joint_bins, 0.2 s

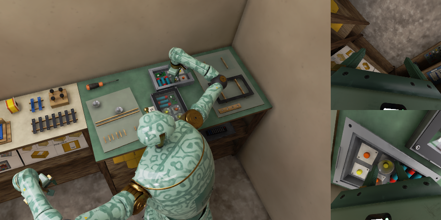R joints 135 95 -95 108 146 -138 59, 432 -522 835, -3 -1 -100, -12 99 0, 46. L joints 6 126 11 99 151 -92 42, 525 440 880, -1 -1 -100, -1 100 -1, 110. Torso joints 92. Base. Camera -64 423 2138, 27 -46 -85, -82 -57 5

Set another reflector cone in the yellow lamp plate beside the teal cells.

127 124 139 124 146 108 143 132 128 128 128 128 128 128 128 255 128 128 128 128
